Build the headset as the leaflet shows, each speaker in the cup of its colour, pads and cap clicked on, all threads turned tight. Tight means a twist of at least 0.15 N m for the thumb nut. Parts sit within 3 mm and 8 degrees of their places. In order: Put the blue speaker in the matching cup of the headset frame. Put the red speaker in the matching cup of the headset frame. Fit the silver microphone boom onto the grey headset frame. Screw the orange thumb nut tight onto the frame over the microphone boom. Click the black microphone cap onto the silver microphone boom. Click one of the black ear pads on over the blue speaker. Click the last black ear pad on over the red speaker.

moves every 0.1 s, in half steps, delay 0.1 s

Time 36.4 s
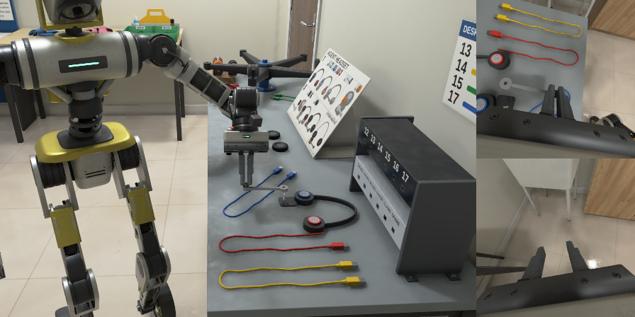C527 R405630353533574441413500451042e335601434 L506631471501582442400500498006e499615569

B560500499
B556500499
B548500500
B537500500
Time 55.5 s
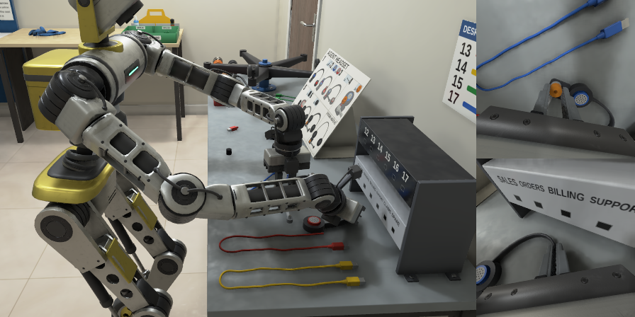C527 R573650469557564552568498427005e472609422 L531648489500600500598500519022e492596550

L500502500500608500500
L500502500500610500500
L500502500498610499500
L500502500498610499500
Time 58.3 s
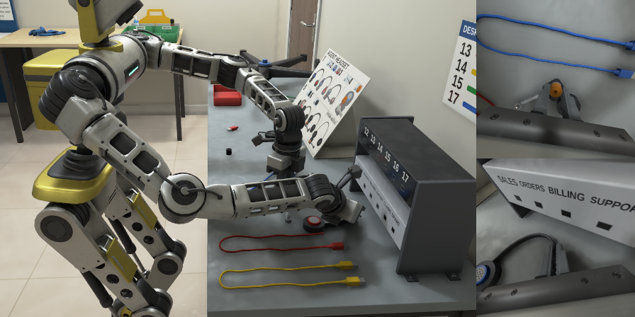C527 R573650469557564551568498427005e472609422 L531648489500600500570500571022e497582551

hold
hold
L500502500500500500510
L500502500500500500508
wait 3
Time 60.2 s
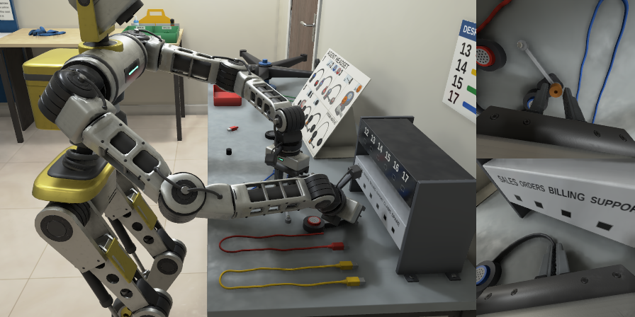C527 R573650469557564552569498427005e472608423 L531648489500600500425500567030e496585551

L500500500500390500500
L499500502500390500500
L499500502500390500500
L500500500500388500500
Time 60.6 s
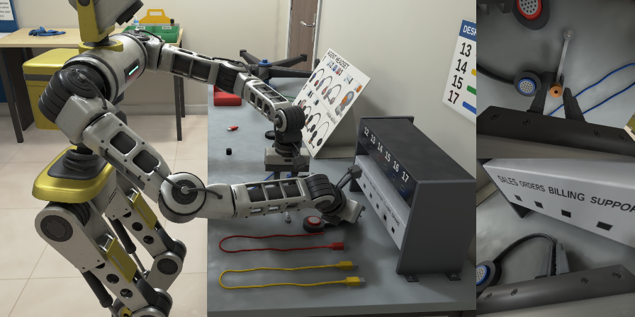C527 R573650469557564552569498427005e472608423 L531648489500600500400500491030e496586551

L501500498500388500500
L501500498500390500500
L500500500500390500500e496516499
L498500499500390500500
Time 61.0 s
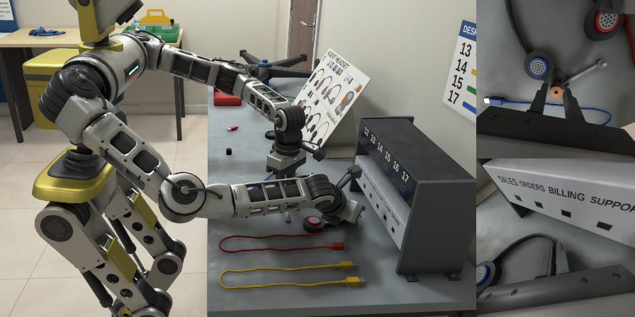C527 R573650469557564552569498427005e472608423 L531648489500600500439500420030e495587551

L500500500500390500500
L500500500500390500500
L500500500499390502500
L500500500499390502500
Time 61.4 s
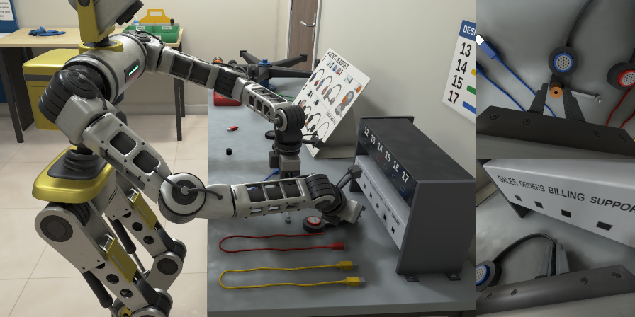C527 R573650469557564552569498427005e472609423 L531648489500600500517500401030e494590551

L500500500502390501500
L500500500502390501500
L500500500500390500500
L500500500500390500500
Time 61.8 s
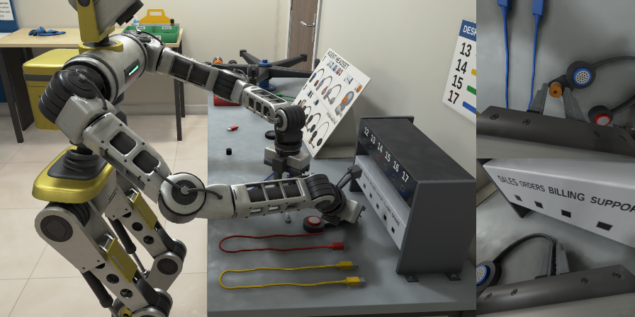C527 R573650469557564552569498427005e472609423 L531648489500600500578500437030e494592551

L500500500500390500500
L500500500500414500500
L500500500500458500500
hold
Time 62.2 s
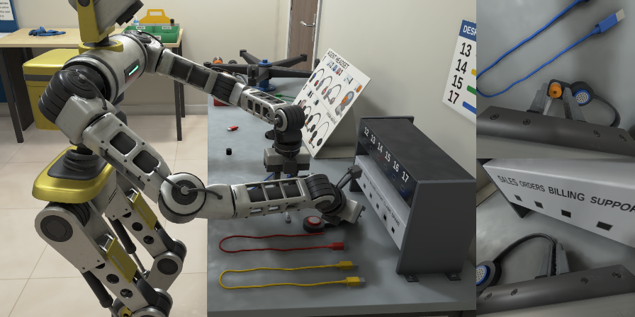C527 R573650469557564552569498427005e472609423 L531648489500600500598500518030e493595551

hold
L500500500500500500470
hold
hold
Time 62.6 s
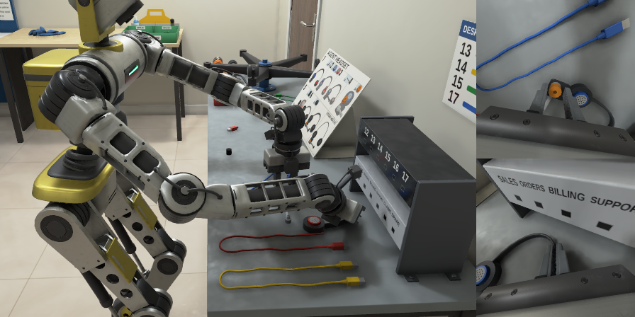C527 R573650469557564552569498427005e472609423 L531648489500600500597500523023e493595550

hold
L500500500500508500500
L500500500500546500500
L500500500500586500500
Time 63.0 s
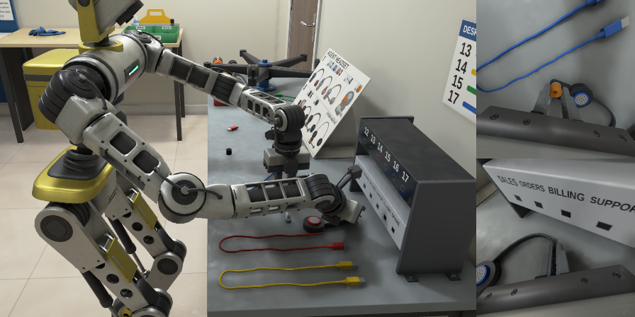C527 R573650469557564552569498427005e472609423 L531648489500600500599500516022e493595550

L500500500500606500500
L500500500500610500500
L500500500500610500500
L500500500500610500500
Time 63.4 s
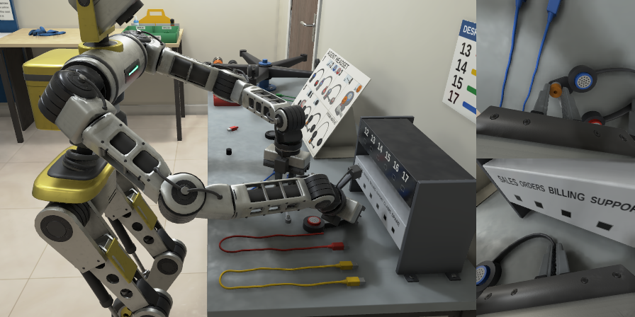C527 R573650469557564552569498427005e472609423 L531648489499600500582500442022e494592551

L500500500498612499500
L500500500498612499500
L500500500500610500500
L500500500500610500500
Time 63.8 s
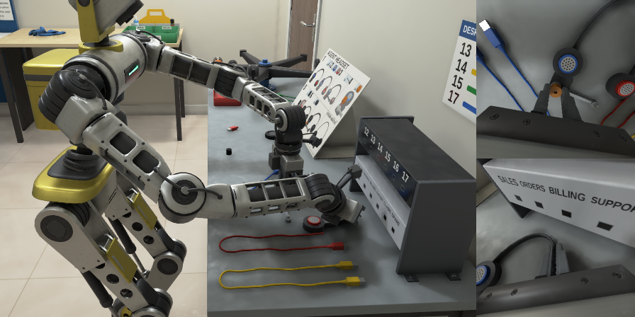C527 R573650469557564552569498427005e472608423 L531648489499600500513500401022e495589551

L500500500498610499500
L500500500498610499500
L500500500498610499500
R500500500500500500500 L500500500500610500500
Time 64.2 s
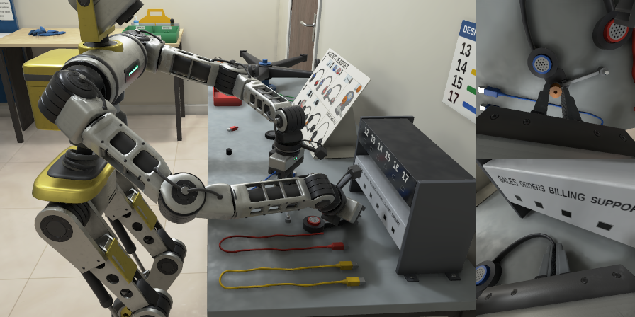C527 R573650469557564552569498427005e472609423 L531648489500600501436500423022e495587551

L500500500500610500500e499500502
L500500500500610500500
L500500500500610500500
L500500500500612500500
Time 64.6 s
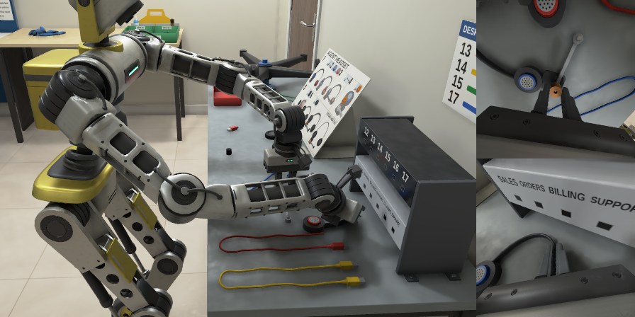C527 R573650469557564551568498427005e472609422 L531648489500600501401500484022e495586551

L500500500500612500500
L500500500500610500500
L502500501500610500500
L502500501500610500500
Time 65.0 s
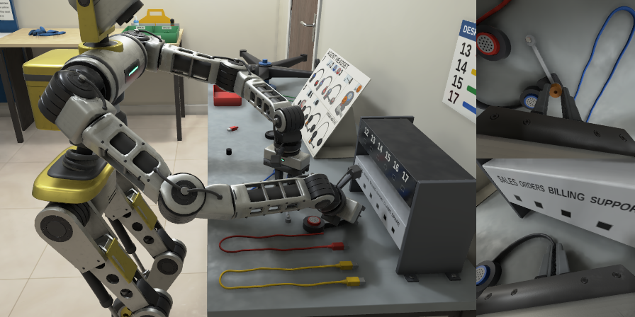C527 R573650469557564551568498427005e472609422 L531648489501600501428500569022e496585551

L500500500500610500500
L500500500500610500500
L501500498500610500500
L501500498500610500500
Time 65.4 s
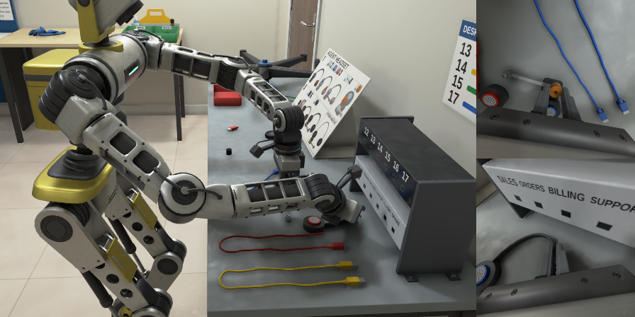C527 R573650469557564551568498427005e472609422 L531648489501600500502500600022e496583552

L501500498500612500500
L500500500500604500500
L500500500500564500500
L500500500500524500500
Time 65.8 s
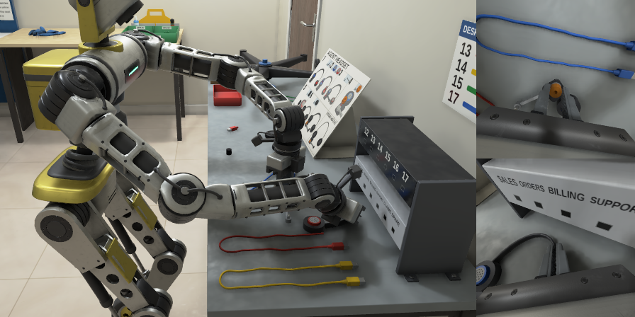C527 R573650469557564551568498427005e472609422 L531648489500600500570500571022e496582552

hold
hold
L501500498500500500510
L501500498500500500508
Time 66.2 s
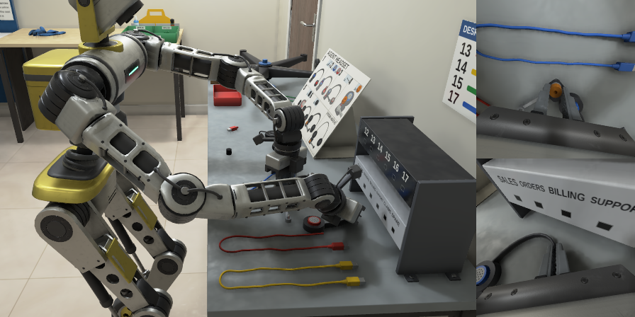C527 R573650469557564551568498427005e472609422 L531648489500600500573500568022e497582552

hold
hold
L499502502500492500500
L500502500500454500500
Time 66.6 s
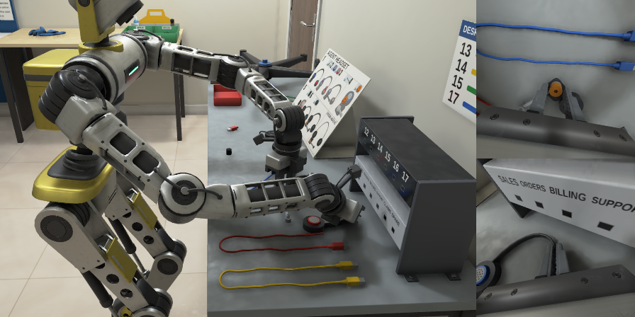C527 R573650469557564552569498427005e472609422 L531648489500600500573500568030e496582551

L500500500500412500500
L500500500500394500500
L500500500500390500500
L500500500500390500500
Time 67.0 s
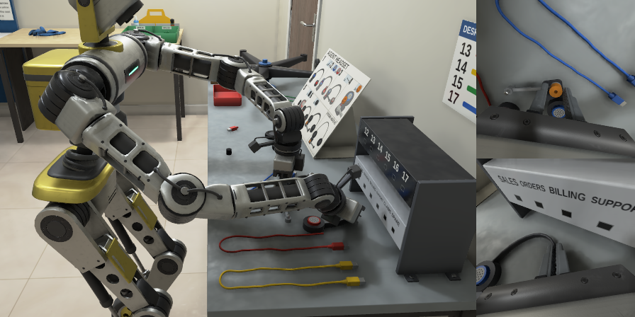C527 R573650469557564551569498427005e472609422 L531648489501600500529500596030e496582551

L500500500500390500500
L500500500500390500500e496514501
L500500500500390500500
L500500500500390500500
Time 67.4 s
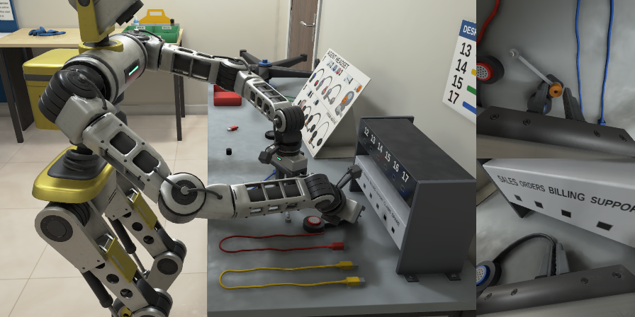C527 R573650469557564551568498427005e472608422 L531648489500600501441500581030e496584551

L500500500500390500500
L499500502500388500500
L499500502500388500500
L500500500500390500500
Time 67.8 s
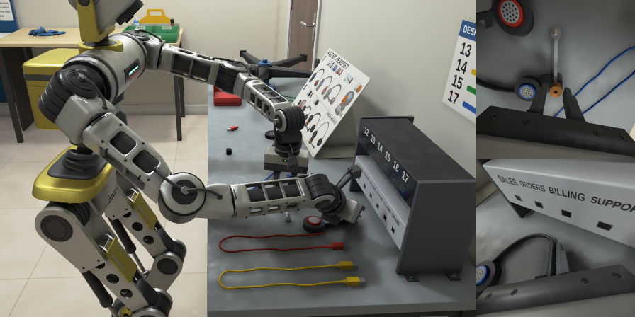C527 R573650469557564551568498427005e472608423 L531648489500600501401500511030e496586551

L500500500500390500500
L500500500500390500500
L500500500500390500500
L500500500500390500500
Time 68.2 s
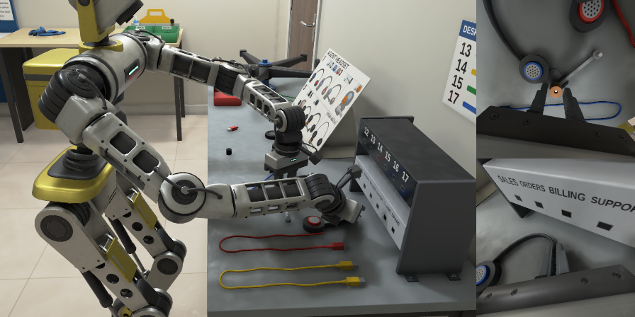C527 R573650469557564551569498427005e472608423 L531648489500600500424500435030e495587551

L500500500500390500500
L500500500500390500500
L500500500500390500500
L500500500500390500500
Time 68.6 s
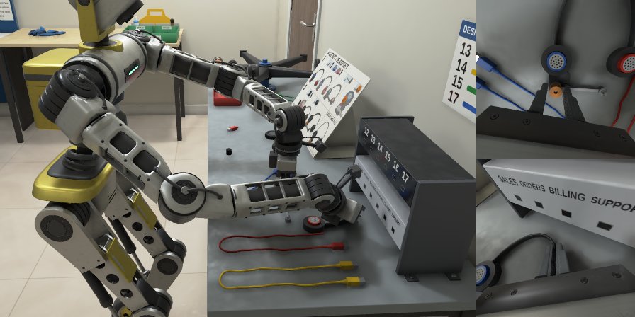C527 R573650469557564551569498427005e472608423 L531648489500600500496500400030e495589551

L500500500500390500500
L500500500502390501500
L500500500499390502500
L500500500500390500500e494518498
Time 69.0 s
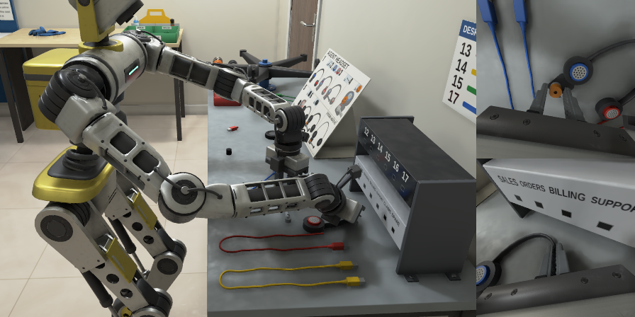C527 R573650469557564551569498427005e472608423 L531648489500600500563500422030e494591551

L500500500500390500500
L499500498500390500500
L500500500500396500500
L500500500500434500500
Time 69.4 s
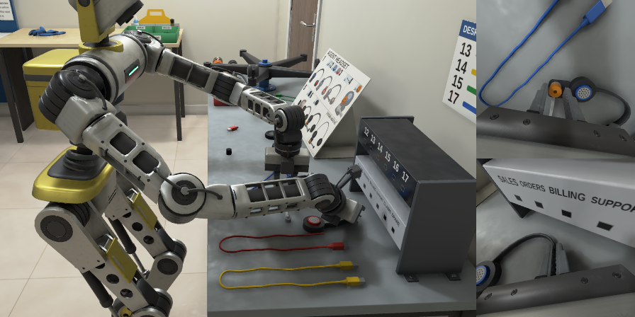C527 R573650469557564551569498427005e472609422 L531648489500600499600500503030e493594551

hold
hold
hold
L500500500500500500470
hold
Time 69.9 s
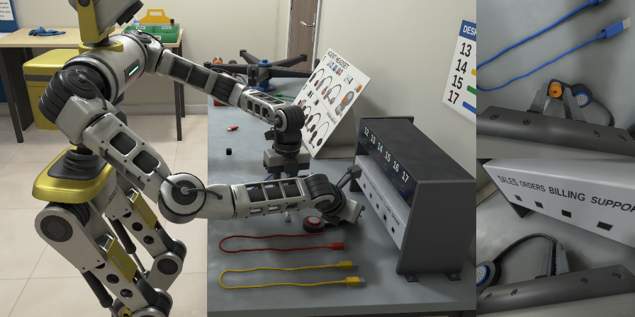C527 R573650469557564551568498427005e472609422 L531648489500600499597500522030e493595550

hold
hold
L500500500500524500500
L500500500500568500500
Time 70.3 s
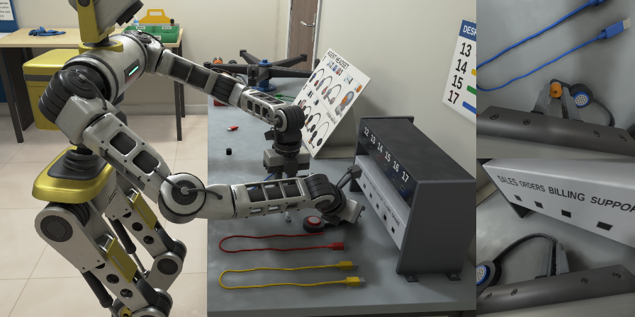C527 R573650469557564551568498427005e472609422 L531648489500600499597500523022e493595550

L500500500500600500500
L500500500500610500500
L500500500500610500500
L500500500500610500500
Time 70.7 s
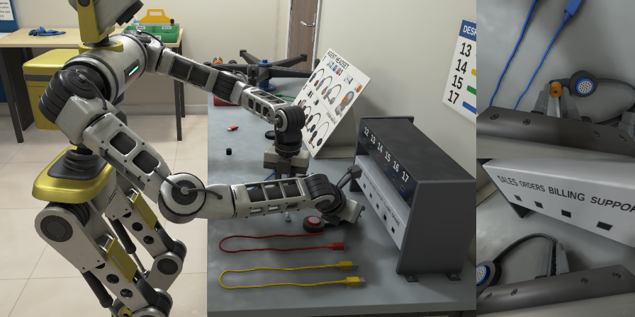C527 R573650469557564551568498427005e472609422 L531648489500600500592500460022e493593551

L500500500500610500500
L502500501500610500500
L502500501500610500500
L500502500498610499500
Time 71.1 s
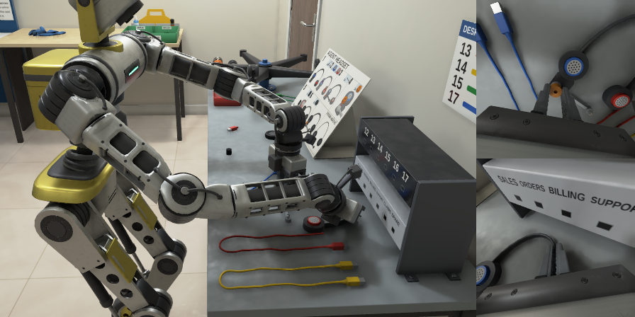C527 R573650469557564551568498427005e472609422 L531648489499600500533500406022e494590551

L500502500498610499500
L500500500500610500500
L500500500500610500500
L500502500498612499500
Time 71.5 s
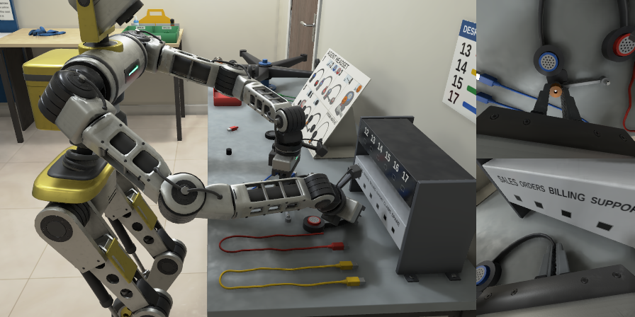C527 R573650469557564551568498427005e472609422 L531648489499600501454500411022e495588551

L500500500498612499500
L500502500498610499500
L500502500498610499500
L501502498500610500500
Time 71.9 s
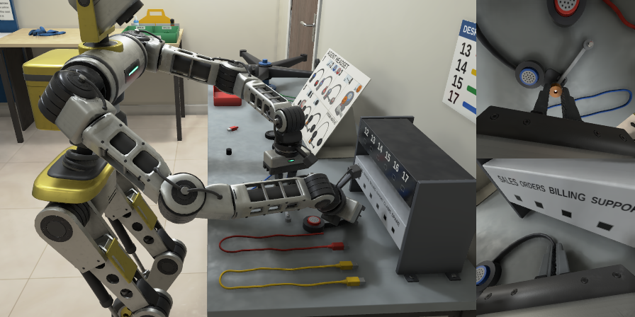C527 R573650469557564551568498427005e472609422 L531648489500600501403500474022e496586551

L501502498500610500500
L500502500500610500500
L502502501500610500500
L502502501500610500500
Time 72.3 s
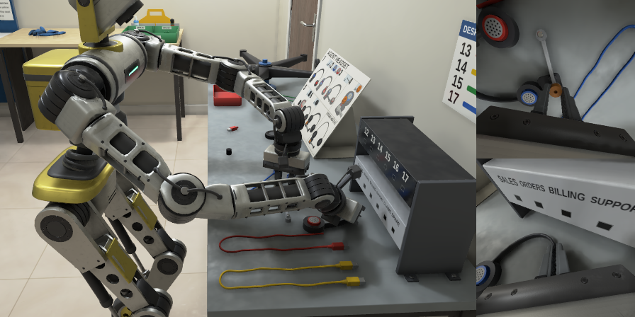C527 R573650469557564551568498427005e472609422 L531648489500600501415500553022e496584551

L500502500500610500500
L500502500500612500500
L500502500500612500500
L500502500500610500500
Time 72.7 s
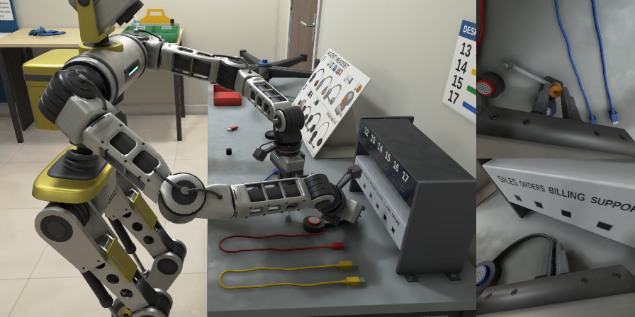C527 R573650469557564551568498427005e472609422 L531648489501600500481500598022e496583551

L500502500500610500500
L500502500500610500500
L500502500500586500500
L500502500500542500500
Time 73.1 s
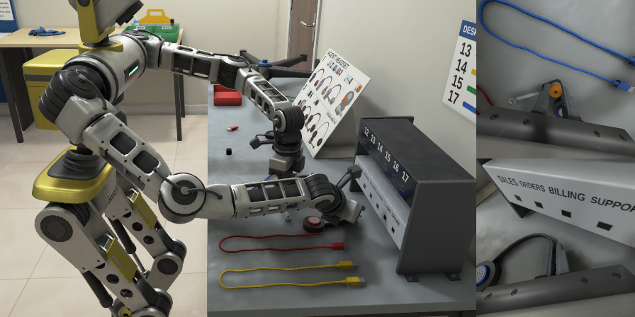C527 R573650469557564551568498427005e472609422 L531649489500600500559500581022e496582551

hold
hold
L500502500500500500510
L500502500500500500508
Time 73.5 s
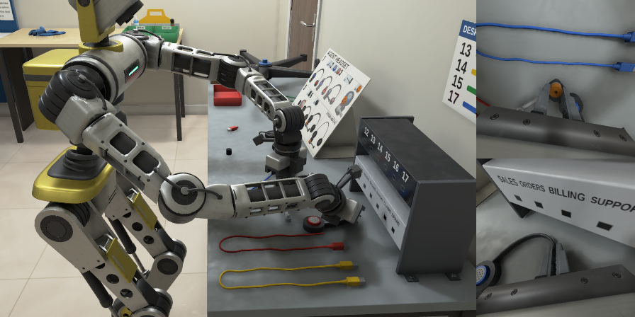C527 R573650469557564551568498427005e472609422 L531649489500600500573500568022e497582551

hold
hold
L501498498500492500500
L501498498500456500500
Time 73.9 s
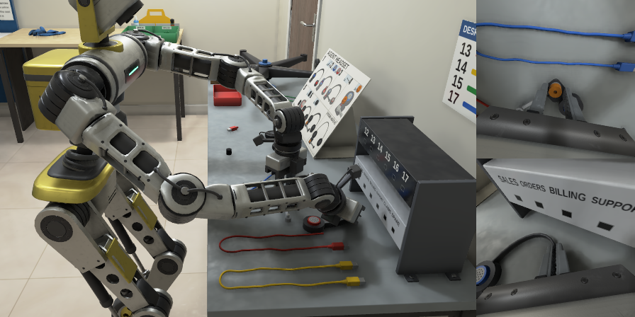C527 R573650469557564552569498427005e472609422 L531649489500600500573500568030e497582551

L500500500500418500500
L499500502500398500500e497512503
L499500502500394500500
L500500500500394500500
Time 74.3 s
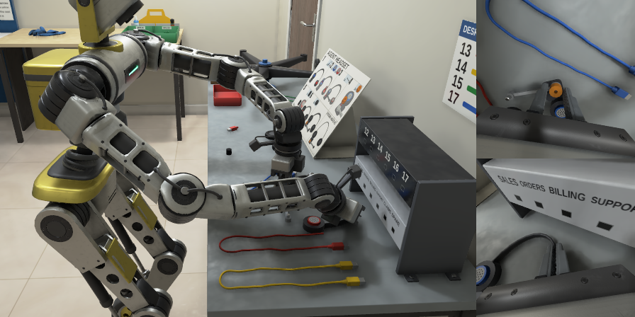C527 R573650469557564551568498427005e472608422 L531649489500600500531500595030e496583551

L500500500500396500500
L500500500500396500500
L500500500500394500500
L500500500500394500500
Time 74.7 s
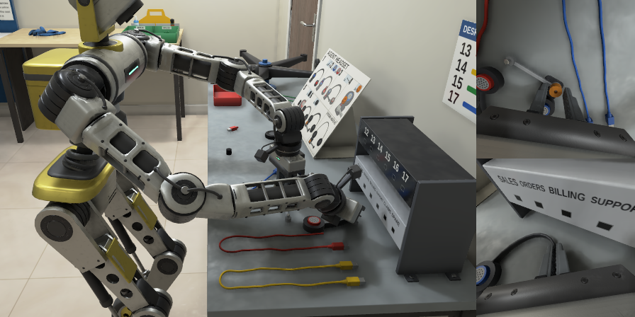C527 R573650469557564551568498427005e472608423 L531649489500600501455500589030e496584551

L500500500500396500500
L500500500500396500500
L500500500500394500500
L500500500500394500500
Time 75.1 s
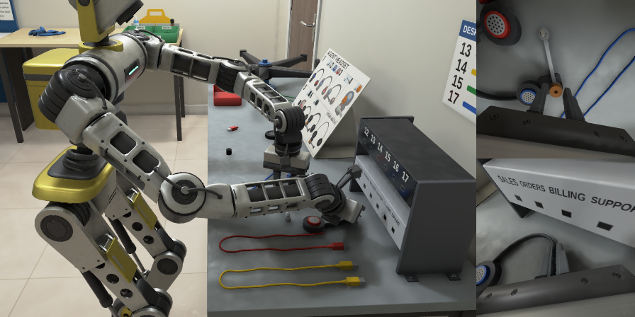C527 R573650469557564551569498427005e472608423 L531649489500600501408500540030e496585551

L500500500500394500500
L500500500500396500500
L500500500500396500500
L500500500500394500500
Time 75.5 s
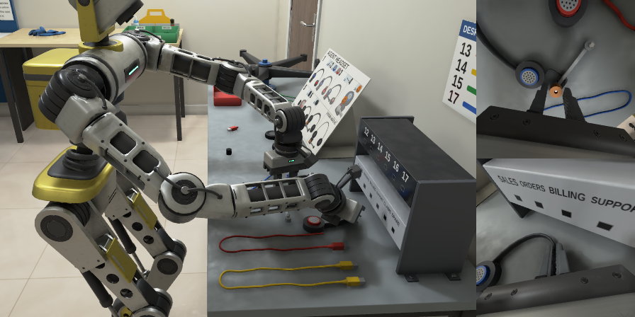C527 R573650469557564551569498427005e472608423 L531649489500600500411500454030e495586551

L500500500500394500500
L500500500500394500500e496516499
L500502500500396500500
L500502500500396500500
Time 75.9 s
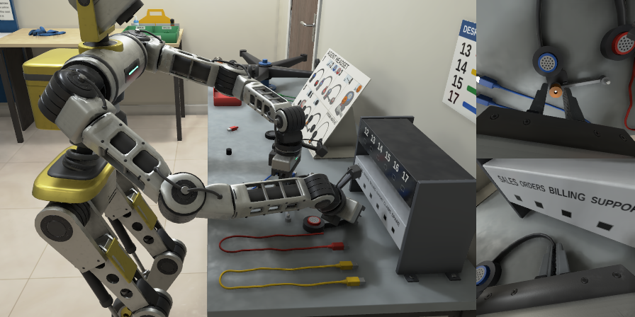C527 R573650469557564551569498427005e472608423 L531649489500600500470500405030e495589551

L500500500502394501500
L500500500502394501500
L500498500500402500500
L500486500500438500500
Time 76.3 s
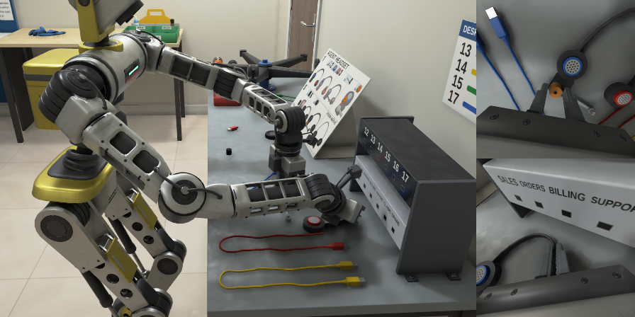C527 R573650469557564551568498427005e472608423 L531649489500600500546500411030e494591551

L498476499
L493476494
L487484486
L475498470
